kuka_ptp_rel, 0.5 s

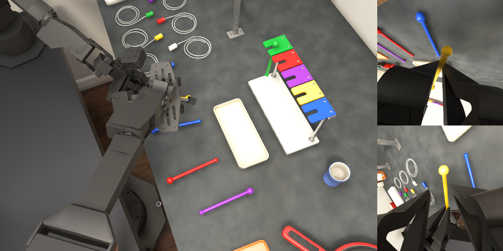R joints 49 19 90 3 38 -109, 415 -52 158, 33 44 -84, -31 -79 -53, 31. L joints 60 21 101 -34 20 50, 364 14 102, 48 -46 -75, 64 77 -6, 7. Camera 311 -457 831, 13 42 -90, 89 -44 -8

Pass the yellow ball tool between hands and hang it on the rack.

R: PTP_REL {A1 -1.53, A2 0.61, A3 1.04, A4 11.90, A5 0.16, A6 -4.57}
R: GRIP(30.3)
L: PTP_REL {A1 0.00, A2 -0.06, A3 0.05, A4 -0.08, A5 -0.01, A6 0.07}
L: GRIP(0.0)
